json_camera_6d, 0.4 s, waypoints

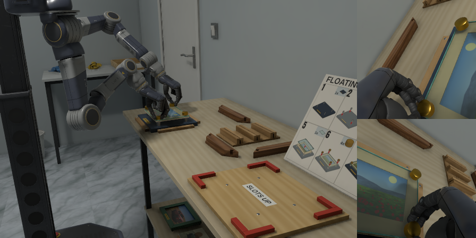R -87 -13 1477, 5 96 28, 100 -5 -1, 13, tips 5 34 122, 25 61 125, 7 63 124, -10 41 57, -22 42 51. L -27 -79 1689, 6 95 29, -95 -3 30, 1, tips 8 -42 120, 23 -64 126, 7 -53 122, -10 -42 56, -22 -41 51. Base. Camera 463, -5 -96 -28
{"right": {"position": [-0.087, -0.013, 1.477], "rotation": [0.000, -0.282, 0.959, 0.999, -0.048, -0.014], "gripper": 0.013, "thumb": [0.005, 0.034, 0.122], "index": [0.025, 0.061, 0.125], "middle": [0.007, 0.063, 0.124], "ring": [-0.010, 0.041, 0.057], "little": [-0.022, 0.042, 0.051]}, "left": {"position": [-0.027, -0.079, 1.689], "rotation": [-0.292, 0.298, -0.909, -0.954, -0.030, 0.297], "gripper": 0.001, "thumb": [0.008, -0.042, 0.120], "index": [0.023, -0.064, 0.126], "middle": [0.007, -0.053, 0.122], "ring": [-0.010, -0.042, 0.056], "little": [-0.022, -0.041, 0.051]}, "base": [0.000, 0.000, 0.000]}

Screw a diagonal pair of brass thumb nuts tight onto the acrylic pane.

{"right": {"position": [-0.089, -0.013, 1.477], "rotation": [0.005, -0.284, 0.959, 0.999, -0.045, -0.019], "gripper": 0.000, "thumb": [0.030, 0.061, 0.110], "index": [0.020, 0.046, 0.119], "middle": [0.005, 0.049, 0.118], "ring": [-0.011, 0.042, 0.056], "little": [-0.021, 0.041, 0.052]}, "left": {"position": [-0.032, -0.077, 1.678], "rotation": [-0.021, 0.287, -0.958, -0.999, 0.039, 0.034], "gripper": 0.022, "thumb": [0.014, -0.027, 0.124], "index": [0.024, -0.067, 0.125], "middle": [0.006, -0.067, 0.125], "ring": [-0.010, -0.040, 0.065], "little": [-0.021, -0.039, 0.059]}, "base": [0.000, 0.000, 0.000]}
